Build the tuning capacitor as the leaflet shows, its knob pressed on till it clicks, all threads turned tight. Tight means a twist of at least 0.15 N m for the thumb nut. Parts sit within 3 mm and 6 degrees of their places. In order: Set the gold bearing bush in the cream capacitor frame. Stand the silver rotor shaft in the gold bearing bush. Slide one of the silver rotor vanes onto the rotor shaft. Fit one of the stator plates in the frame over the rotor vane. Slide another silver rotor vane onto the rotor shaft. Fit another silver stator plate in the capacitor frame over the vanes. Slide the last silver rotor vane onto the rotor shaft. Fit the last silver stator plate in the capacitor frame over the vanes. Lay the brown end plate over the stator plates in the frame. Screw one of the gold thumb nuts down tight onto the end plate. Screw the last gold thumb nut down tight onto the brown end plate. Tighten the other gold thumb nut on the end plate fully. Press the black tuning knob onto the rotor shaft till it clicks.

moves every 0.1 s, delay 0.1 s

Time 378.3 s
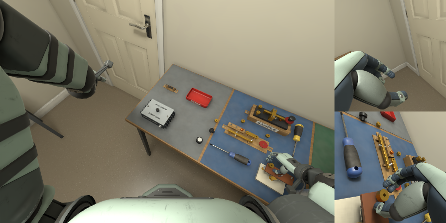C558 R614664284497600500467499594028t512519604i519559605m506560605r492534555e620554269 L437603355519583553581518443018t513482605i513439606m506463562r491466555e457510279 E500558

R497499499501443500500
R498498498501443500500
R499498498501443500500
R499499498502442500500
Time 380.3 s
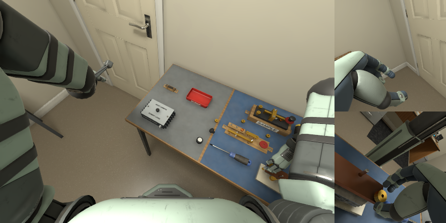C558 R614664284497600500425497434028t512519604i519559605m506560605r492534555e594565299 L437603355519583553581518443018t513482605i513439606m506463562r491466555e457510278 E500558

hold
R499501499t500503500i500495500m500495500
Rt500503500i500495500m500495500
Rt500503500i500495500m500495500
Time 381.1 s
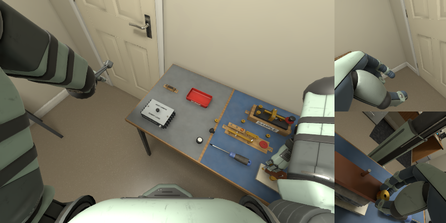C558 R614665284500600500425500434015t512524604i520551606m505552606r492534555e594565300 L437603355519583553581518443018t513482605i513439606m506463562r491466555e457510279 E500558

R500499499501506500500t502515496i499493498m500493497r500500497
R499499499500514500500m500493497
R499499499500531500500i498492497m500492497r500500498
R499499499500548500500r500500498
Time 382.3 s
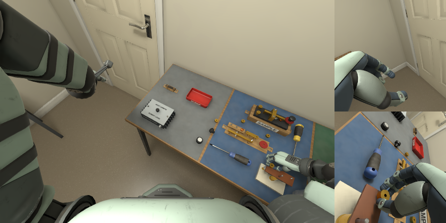C558 R614665284500600500450500586011t512526604i520550605m504550605r492535548e620554269 L437603355519583553581518443018t513482605i513439606m506463562r491466555e457510279 E500558

R500499499500557500500t502514496i498492497m500493497
R500499499500556500500
R501499499500550499500t502513496r499501500
R501499498500544499500
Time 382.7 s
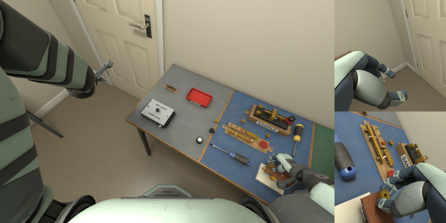C558 R614665284499600500519501598011t512526604i520550605m504550605r492535547e621553266 L437603355519583553581518443018t513482605i513439606m506463562r491466555e457510279 E500558

R500500498500539500500t502511496i498493497m501494497
R500500498500531500500t501508498i498494498m501495498
R500500498500524499500
R500500498500520500500i499494498
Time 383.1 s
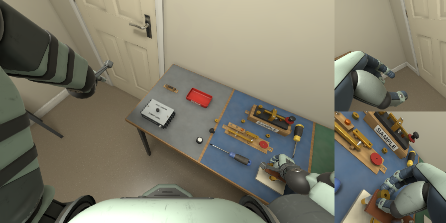C558 R614665284499600500571501571012t513526604i520550605m505550605r491536547e618550271 L437603355519583553581518443018t513482605i513439606m506463562r491466555e457510279 E500558

R500499497500520500500t501510497e489500519
R500499498500520500500t502512497i499493498e486506525
R500500498500521500500t502514496i498492498m499493497
R500499498500524500500i498492497
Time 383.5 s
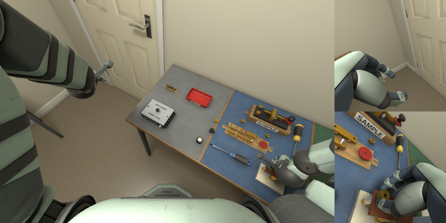C558 R614665284500600500587500549012t512526604i520550605m506551605r491536547e613552279 L437603355519583553581518443018t513482605i513439606m506463562r491466555e457510279 E500558

R500499498500528500500
R501499498500530499500
R500499498500534499500t502510497i498494498m500494498
R500499498500543500500t502509497m500495498
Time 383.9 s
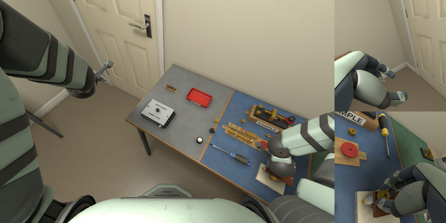C558 R614665284500600500599500511011t513526604i520550605m505550605r491536547e606556289 L437603355519583553581518443018t513482605i513439606m506463562r491466555e457510278 E500558

R500499498500552500500
R500499498500557500500i499494498
R499499498500552500500t501510497
R499499498500531501500t501512496i499494498
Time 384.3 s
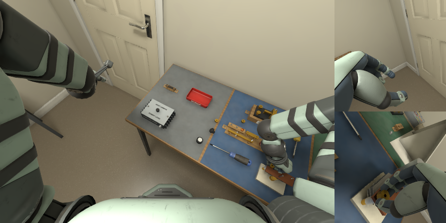C558 R615665284500600500582500442012t513525604i520550605m505550605r491536547e606556289 L437603355519583553581518443018t513482605i513439606m506463562r491466555e458510278 E500558

hold
R499499498500501500500
Ri499494498
Rt502510497i499495498
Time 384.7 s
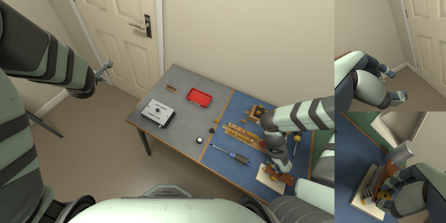C558 R615665284500600500570500428012t512525604i520550605m505550605r491536547e606556289 L437603355519583553581518443018t513482605i513439606m506463562r491466555e457510278 E500558

Rt501507499i499497499m500497499
R499498498t500502500i500499500m500499500
R499497498500498500500t499500500i500501500m500501500
R499497498500496500500t500500499
R499497499500489500500t500500499i500501500m500501500
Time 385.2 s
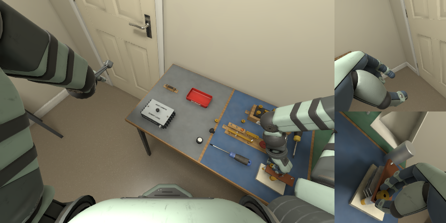C558 R615664284500600500571500430015t512524604i520551606m505551605r491536547e606555288 L437603355519583553581518443018t513482605i513439606m506463562r491466555e457510278 E500558

R499498499500472500500t500500499i500501500m500502500e495499504
R499498499500455499500t500497500i500504500m500504500
R499499500500447499500t500494500i500508500m500508500r500499503
R499499500500449500500t500493501r500499504e506501495
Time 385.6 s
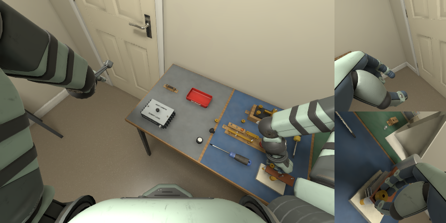C558 R615664284500600500595500469020t512521604i520553605m505554605r491536547e604555290 L437603355519583553581518443018t513482605i513439606m506463562r491466555e457510278 E500558

R500499499500456500500t500497501r500499504
R500499499501462500500t500501501m501501500r501499504e513495485
R499500500501466500500t500503500r501499504e508487487
R499499500500472500500e507485486
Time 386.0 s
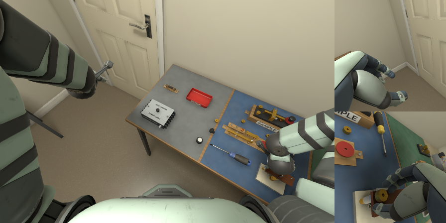C558 R614664284500600500596500529029t512518605i520559606m505559605r491534552e608553285 L437603355519583553581518443018t513482605i513439606m506463562r491466555e457510279 E500558

R499498500500477499500r500500502
R498499499500480500500r500500501
R499500499500481500500e515496477
R499499500500480500500e515502478
